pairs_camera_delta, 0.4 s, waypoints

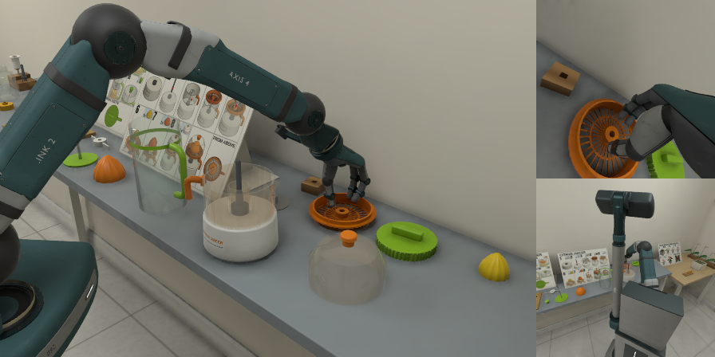R 154 40 1061, 1 90 44, 86 -23 46, 38, tips 15 19 125, 24 73 125, 6 72 125. Base. Camera 1398, -1 -90 -44

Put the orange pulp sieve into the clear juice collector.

position x=+1 y=+24 z=+11 rotation rx=+0.0 ry=+0.0 rz=-0.1 grip=+7 thumb thumb_x=+0 thumb_y=-3 thumb_z=+0 index index_x=+0 index_y=+4 index_z=+0 middle middle_x=+0 middle_y=+4 middle_z=+0 | base forward=+0 left=+0 turn_left=+0.0
